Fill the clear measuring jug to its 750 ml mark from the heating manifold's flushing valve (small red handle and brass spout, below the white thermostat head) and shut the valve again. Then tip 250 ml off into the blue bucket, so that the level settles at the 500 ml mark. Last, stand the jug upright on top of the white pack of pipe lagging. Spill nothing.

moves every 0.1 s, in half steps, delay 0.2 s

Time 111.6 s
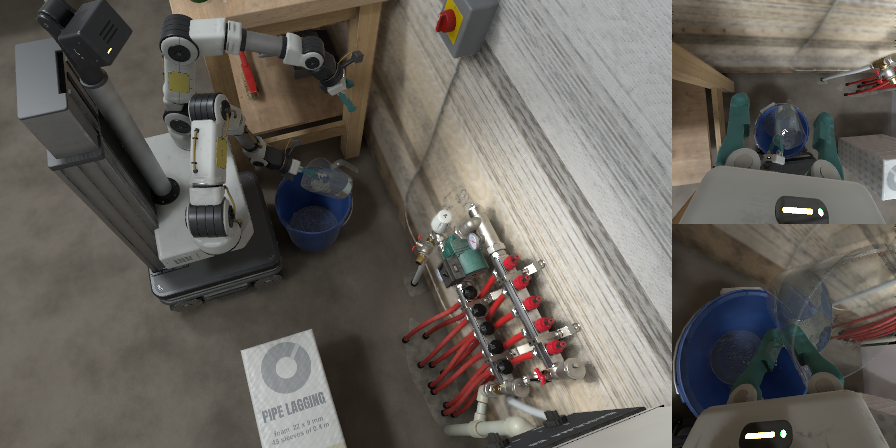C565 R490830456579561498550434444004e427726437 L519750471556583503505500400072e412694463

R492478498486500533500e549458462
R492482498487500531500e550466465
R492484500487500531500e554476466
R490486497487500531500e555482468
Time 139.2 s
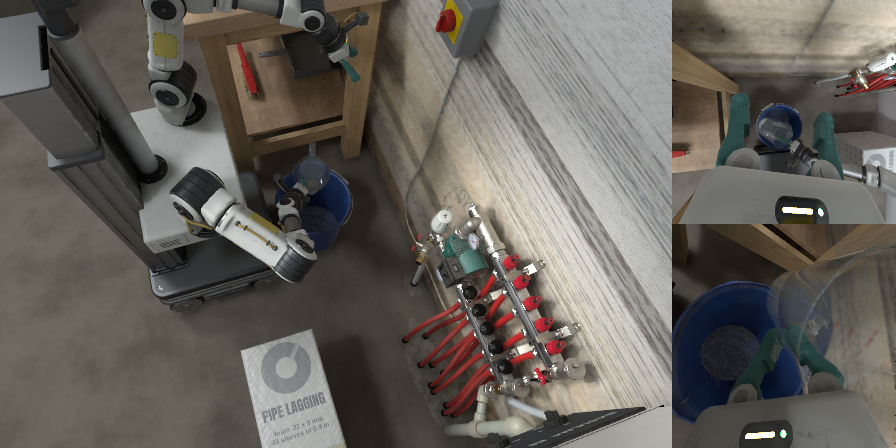C565 R481831447518561578558430542004e486745352 L519720471556583503506500400072e412664463

R500480494466498494500
R500484494468498495500
R500486492470498495500
R500488492472498496500
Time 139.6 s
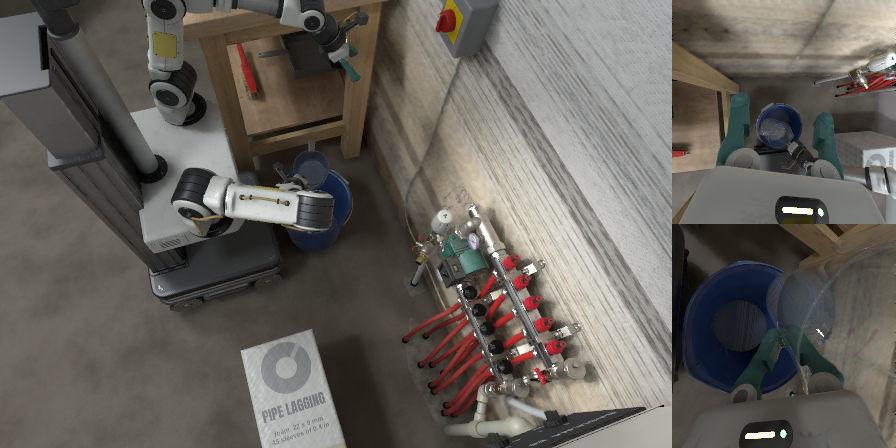C565 R481828446519578559556442559004e493724373 L519720471556583503506500400072e412664463

R500490492474500496500e487444567
R500492492478500498500e484458554
R500494492480498496500
R500496494482498497500
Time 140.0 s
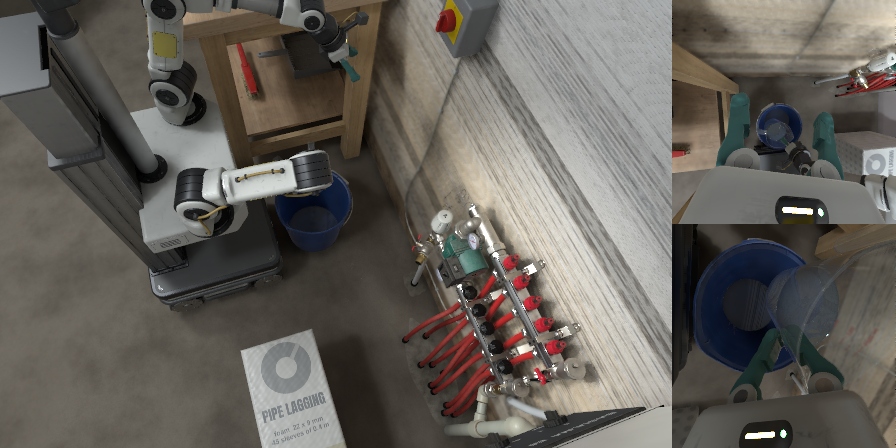C565 R481826444520588542556454569004e490712389 L519720471556583503506500400072e412664463

R500496494484500497500
R501496496488500497500
R501494496492500498500
hold
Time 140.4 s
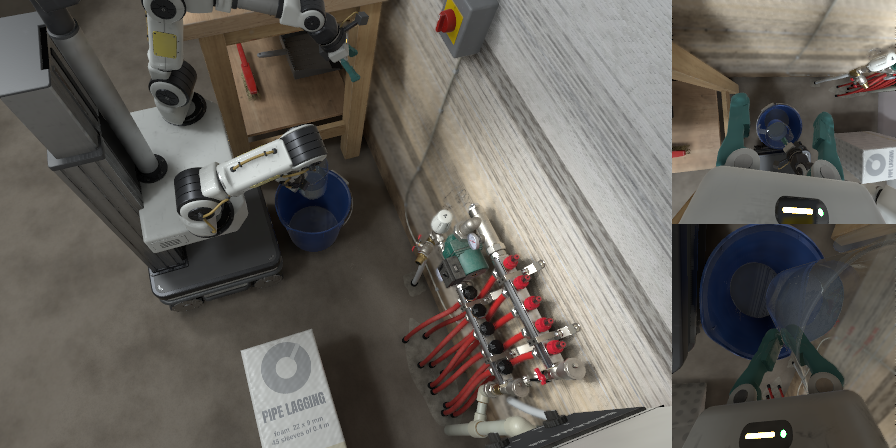C565 R481826443520593531555463575003e486706399 L519720471556583503506500400072e412664463

R500494500
hold
hold
hold
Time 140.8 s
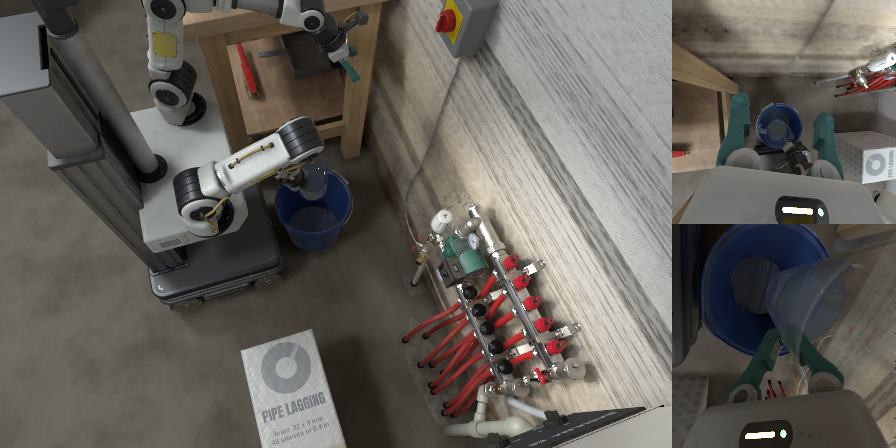C565 R481826443520594529555465576003e485706401 L519720471556583503505500400072e412664463

hold
hold
R501498496
hold
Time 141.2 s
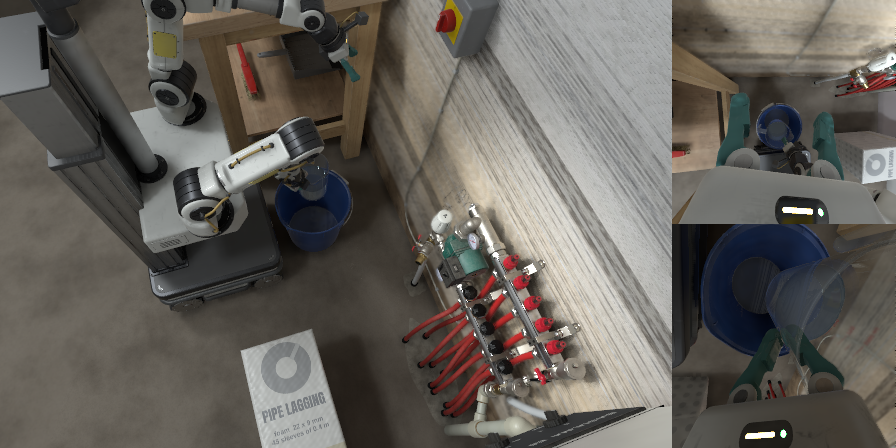C565 R481826443520594529555465576004e485706401 L519720471556583503505500400072e412664463

hold
hold
hold
hold
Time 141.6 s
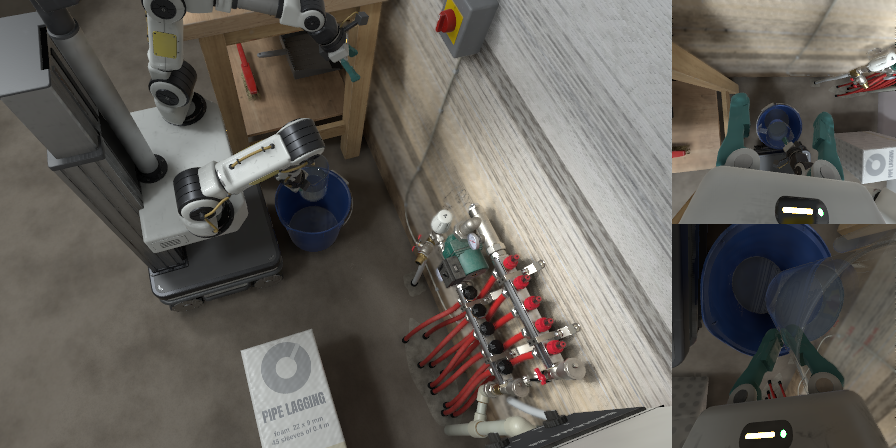C565 R482827443520594529555465576004e485706401 L519720471556583503505500400072e412664463

hold
hold
hold
hold
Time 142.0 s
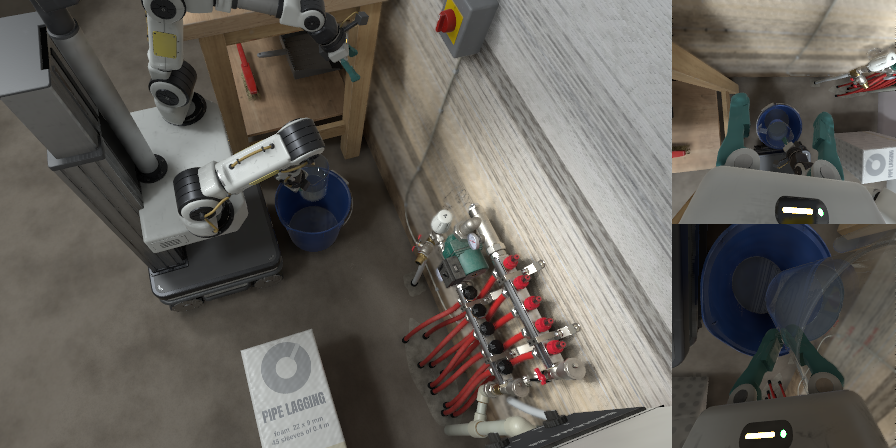C565 R482827443520594529555465576004e485706401 L519720471556583503505500400072e412664463

R504492495502502499500
R508490486502504499500
R517486472502510499500
R523482457501514498500
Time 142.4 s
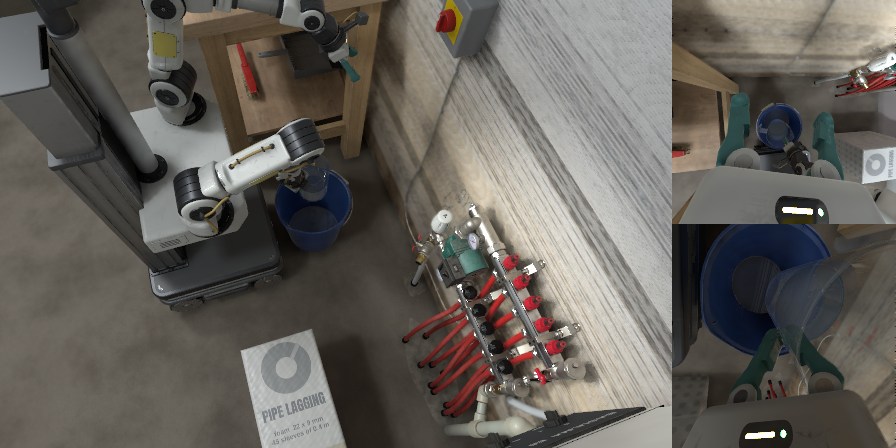C565 R483826441520594529556465575004e485705399 L519720471556583503505500400072e412664463

R535476439501520496500e507480440
R543472425501524496500
R549470412502528499500
R551468405501530498500
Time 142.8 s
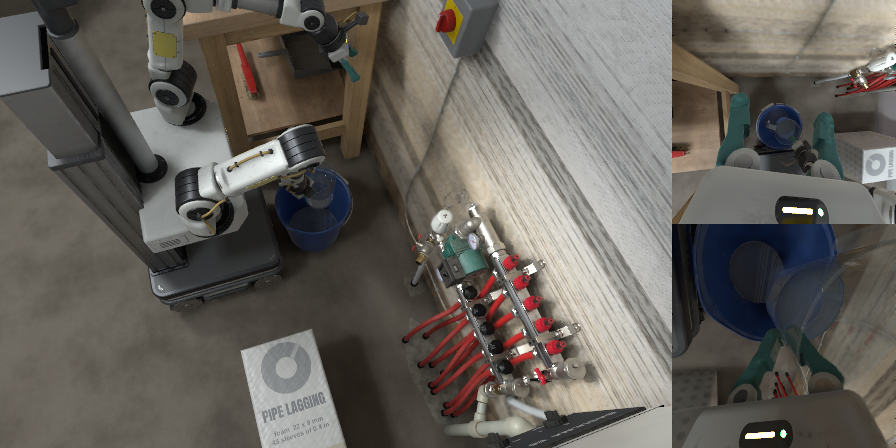C565 R489823430525593526565464567004e486702390 L519720471556583503505500400072e412664463

R551466398501534498500e484466418
R547466397501536496500
R543466398501536496500
R541466395501536496500
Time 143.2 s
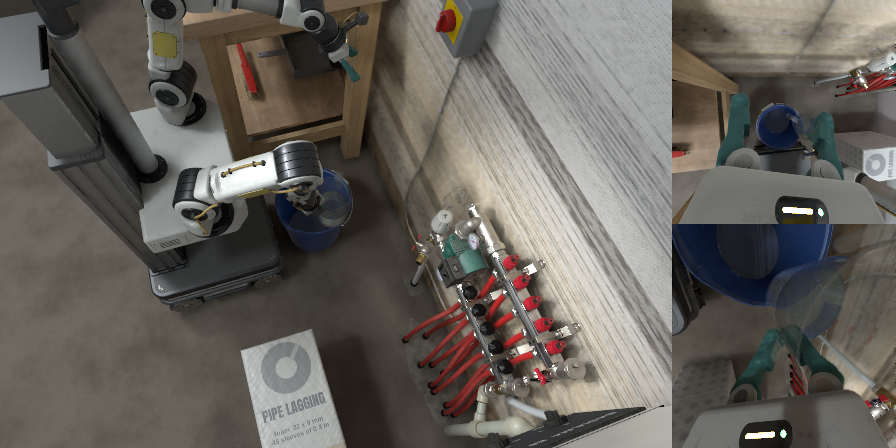C565 R498817411529594520578465552004e483695375 L519720471556583503505500400072e412664463

R536466394501538498500
R532468393499540498500e461470443
R526468389499540496500e460472446
R522468390499540496500e458474452
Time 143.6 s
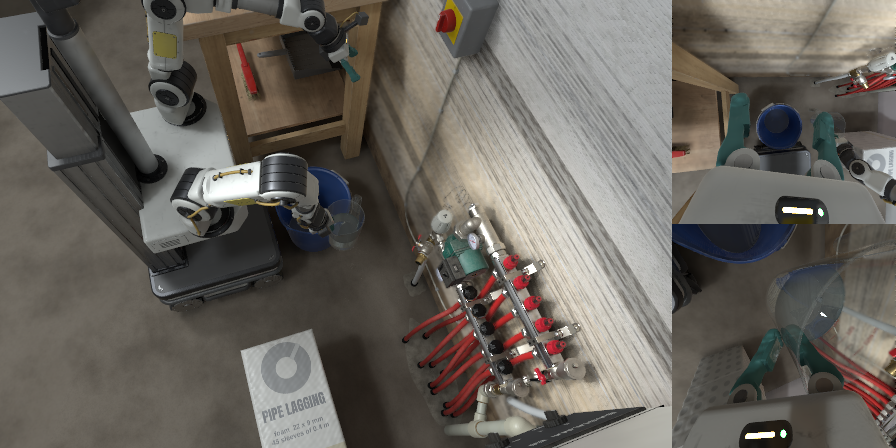C565 R505812390533594512589465530004e477688364 L519720471556583503505500400072e412664463

R516466388499542496500e458472458
R510468388499544498500
R501468390499544496500
R494468386499546496500
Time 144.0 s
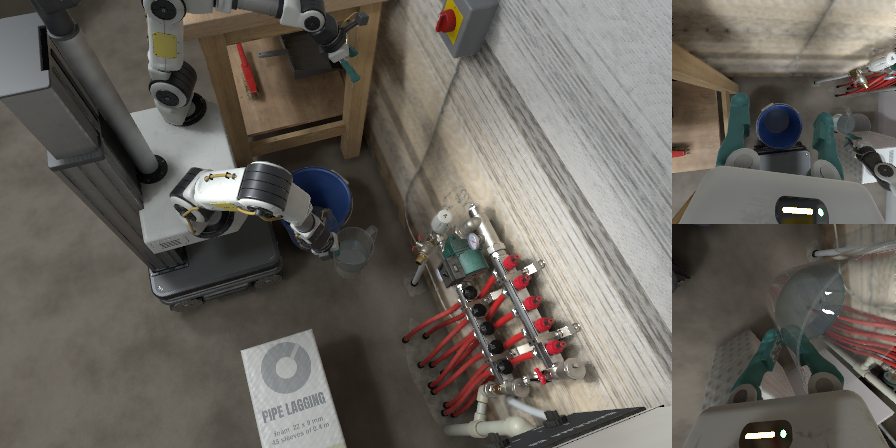C565 R509806368535594501593465505004e469683356 L519720471556583503505500400072e412664463

R485470387499544496500
R478468389499544498500
R471468393499546498500
R463470393499546498500
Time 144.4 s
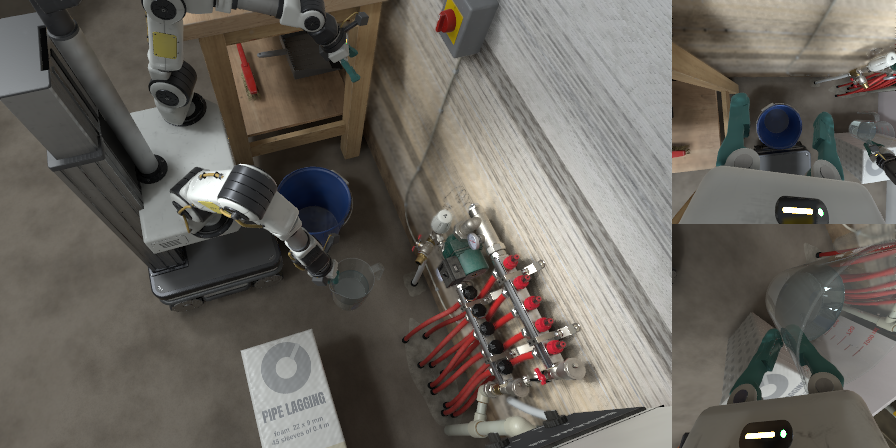C565 R506801346534594491590465476004e461679352 L519720471556583503505500400072e412664463

R454476395499546498500
R449478395497544497500
R442480400497544497500
R437480404497544497500
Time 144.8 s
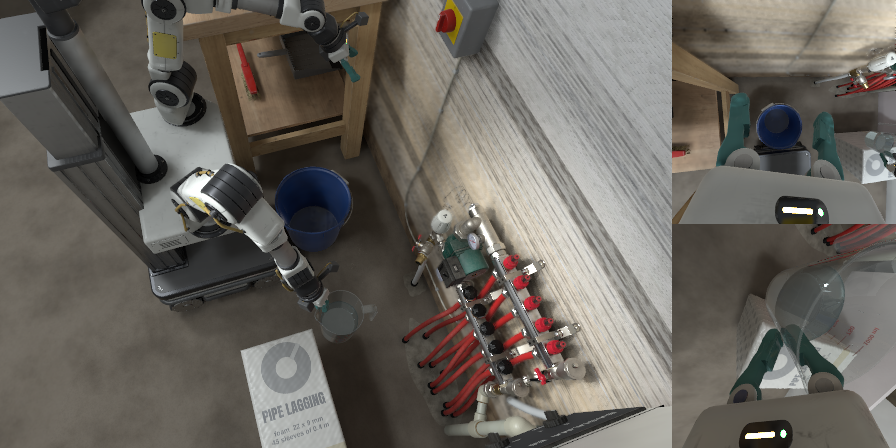C565 R498797325529594481579465450004e455677350 L519720471556583503505500400072e412664463

R430482411499542498500
R428482412499540498500
R426484420497538497500
R428486427496534499500
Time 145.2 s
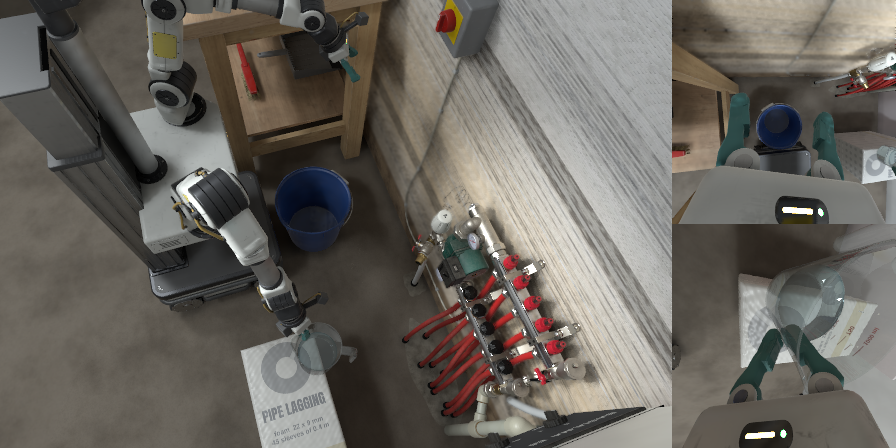C565 R484795306523594473561465429004e450676346 L519720471556583503505500400072e412664463

R440488443496528499500
R453490455496522499500
R467492470497514497500
R480492482499508498500
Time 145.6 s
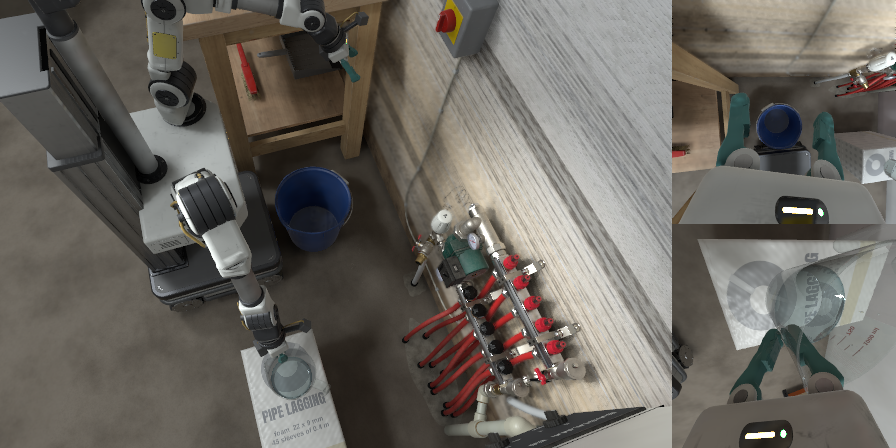C565 R472794294517593469545465418004e446676343 L519720471556583503505500400072e412664463

R490492493498504499500
R496492499496502499500
R500494500
hold
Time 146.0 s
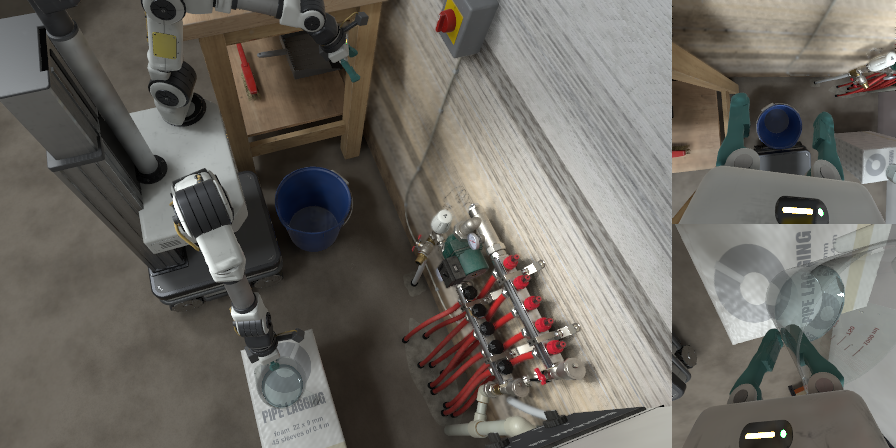C565 R469794292515593468542464416004e445676343 L519720471556583503505500400072e412664463

hold
R499492502496500499500
R499494502
R499506502497500497500
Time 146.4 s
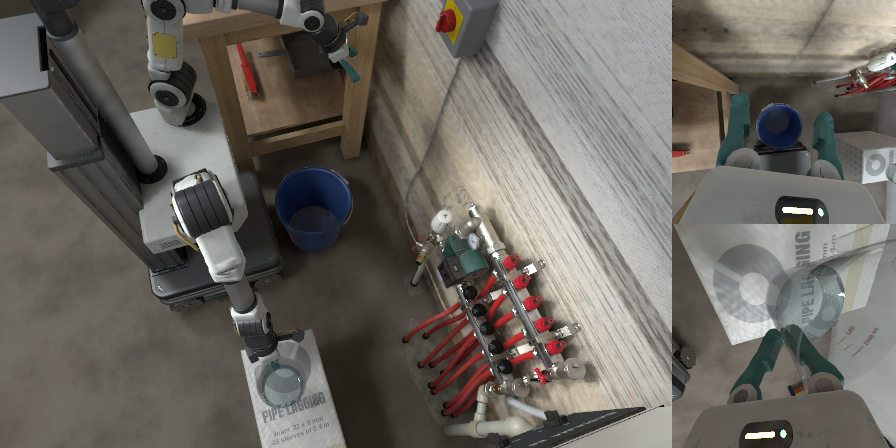C565 R469794291516593468542464417004e445676342 L519720471556583503505500400072e412664463

R500520500497500495500
R500532500498500493500
R500538500
R499534502499500496500
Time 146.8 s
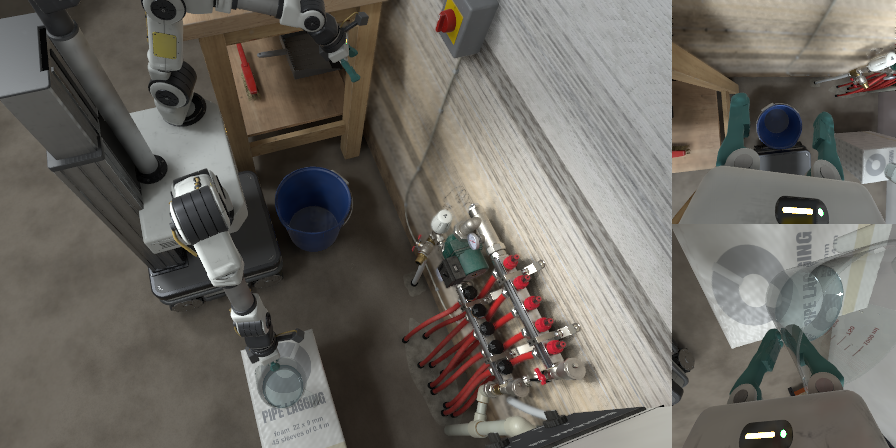C565 R469798291518593467541463417004e443679338 L519720471556583503505500400072e412664463

R499526502
R498520501
R500516500
R500508500
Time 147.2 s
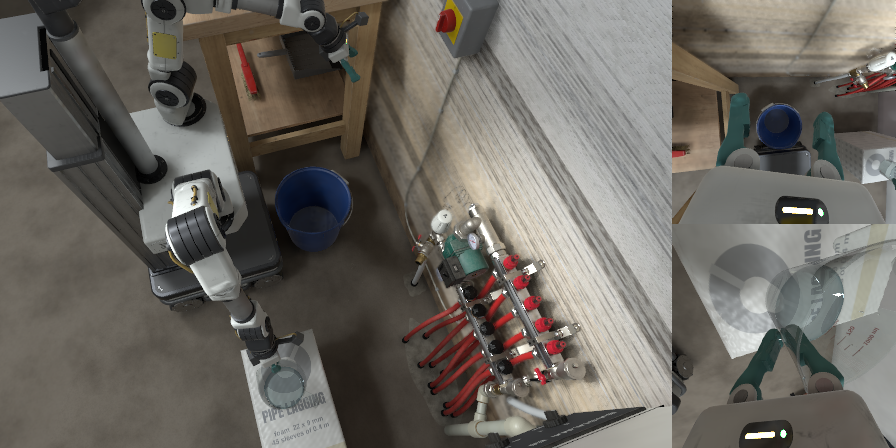C565 R470805291519593468541463417004e442684331 L519720471556583503505500400072e412664463

hold
hold
hold
hold
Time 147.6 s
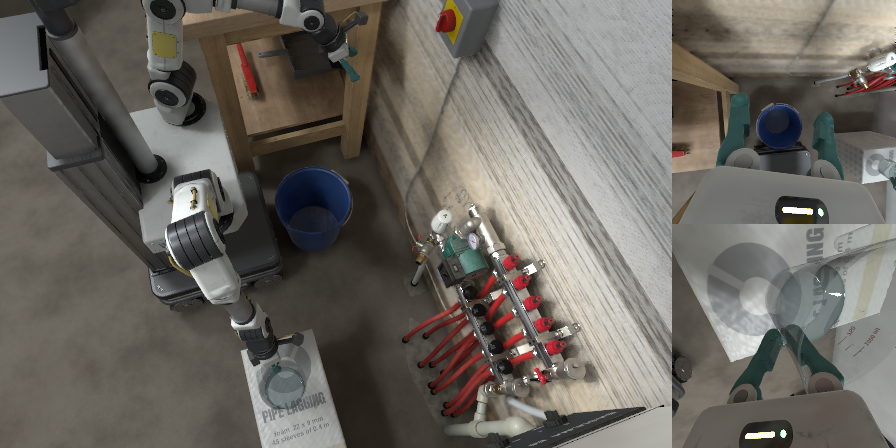C565 R470806291519593468541462417004e442685330 L519720471556583503505500400072e412664463

R499504502
R500510500
R498512499
R498512499
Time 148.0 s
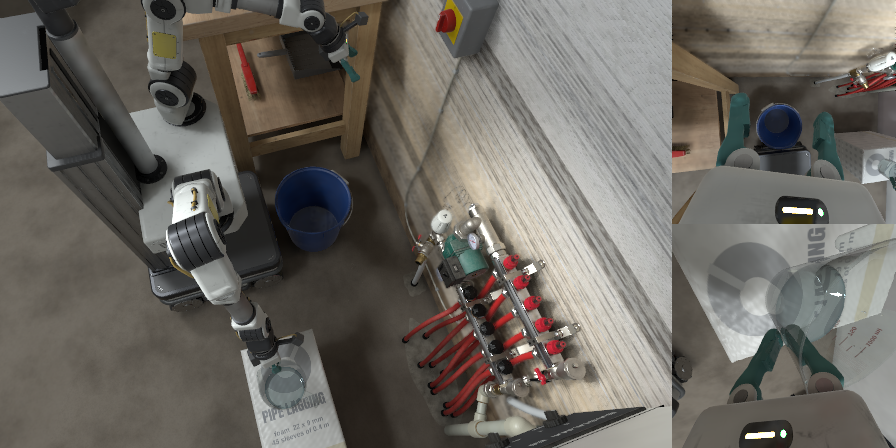C565 R470807291519593467541462417004e442686330 L519720471556583503505500400072e412664463

hold
hold
hold
hold
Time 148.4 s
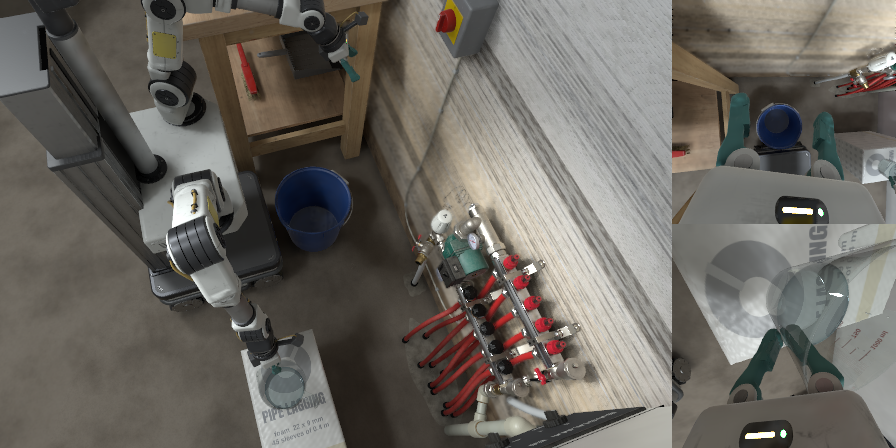C565 R469809291519593467541462417004e442687329 L519720471556583503505500400072e412664463

hold
hold
R500500500500500500540
R500500500500500500540
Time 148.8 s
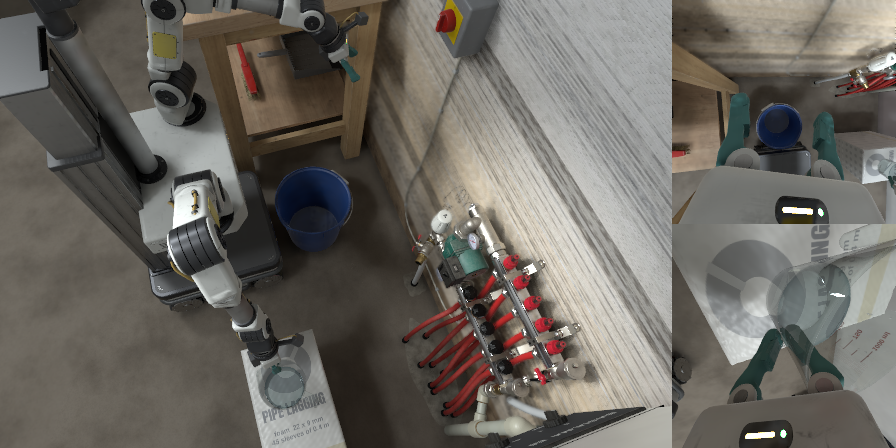C565 R469809291519593468541463417004e442687329 L519720471556583503505500400072e412664463

R500500500498500499540
R500498500498500499539
hold
hold
